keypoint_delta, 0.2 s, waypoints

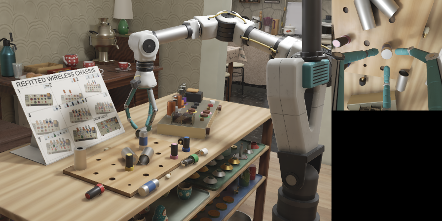R -65 444 1332, 0 100 0, -61 0 79, 43, tips 0 -28 199, 24 14 200, -24 14 199. Base. Camera 548, 1 28 96, 100 -3 0

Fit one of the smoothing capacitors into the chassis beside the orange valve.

R500520500497501503502501496t500500500i500500500m499501500 B500500500
